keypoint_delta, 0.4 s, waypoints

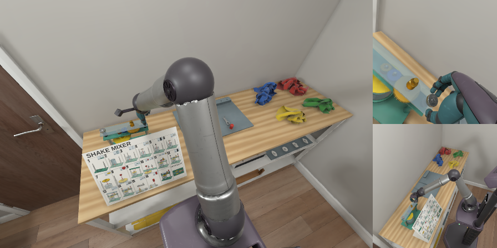R -232 607 555, 2 100 -1, -43 2 90, 34, tips 15 22 124, 23 72 126, 6 71 125, -10 41 62, -22 40 58. Base. Camera 833, 0 75 66, 100 0 0

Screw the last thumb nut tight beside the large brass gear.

R503499500527500529466499478t499499500i500500500m500500500r500500503l501499502 B500500500
